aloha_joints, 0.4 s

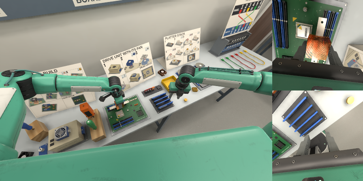R joints 73 64 -95 120 73 -76 -110, 465 -307 996, 0 0 -100, -21 -98 0, 42. L joints 77 25 -108 103 -107 72 10, 498 63 931, -1 2 -100, 95 31 0, 54. Torso joints 799. Base. Camera 129 -12 1580, 58 -7 -81, -13 -99 0
[1.343, 0.438, -1.878, 1.789, -1.875, 1.248, 0.177, 0.49, 1.273, 1.114, -1.660, 2.090, 1.266, -1.325, -1.912, 0.38, 0.799, 0.000, 0.000, 0.000]

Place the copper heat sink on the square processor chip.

[1.315, 0.456, -1.903, 1.901, -1.948, 1.257, 0.289, 0.40, 1.273, 1.114, -1.660, 2.089, 1.267, -1.324, -1.913, 0.38, 0.799, 0.000, 0.000, -0.001]
